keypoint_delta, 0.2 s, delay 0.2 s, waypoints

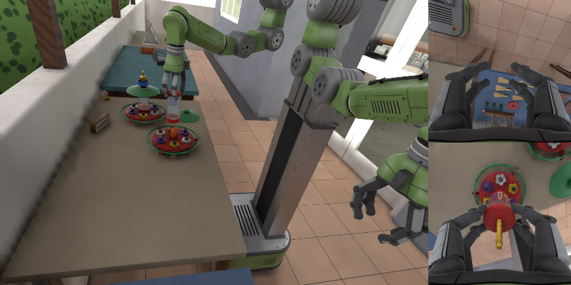R -110 355 868, 0 100 0, 22 0 97, 40, tips 18 -28 146, 18 28 146, -18 28 146, -18 -29 146. L 361 327 290, 0 100 0, 38 0 -92, 36, tips 18 26 147, 18 -26 147, -18 -26 147, -18 26 147. Base. Camera 611, 7 54 84, 99 -13 0

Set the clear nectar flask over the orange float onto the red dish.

R500516501510500511490500485t500514496i501479494m501480494r501520494 L501500500t500500500i500500500m500500500r500500500 B501500500
